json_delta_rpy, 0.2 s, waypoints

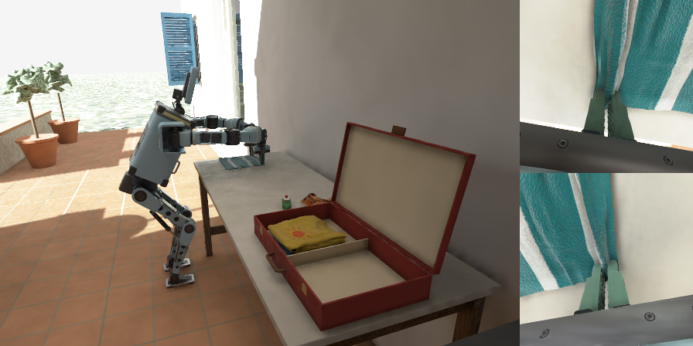R 657 -100 820, 2 -2 -100, 100 -3 2, 6. L 659 148 819, 2 0 -100, -100 3 -2, 6. Base. Camera -73 -2227 1480, 30 90 -31, 94 -33 -3

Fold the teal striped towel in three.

{"right": {"position": {"x": -9.2, "y": 0.0, "z": 11.0}, "rotation": {"roll": 0.0, "pitch": -1.1, "yaw": 0.0}, "grip": 0.06}, "left": {"position": {"x": -9.2, "y": 0.0, "z": 11.0}, "rotation": {"roll": 0.0, "pitch": -1.1, "yaw": 0.0}, "grip": 0.00}, "base": {"forward": -0.1, "left": 0.0, "turn_left": 0.0}}
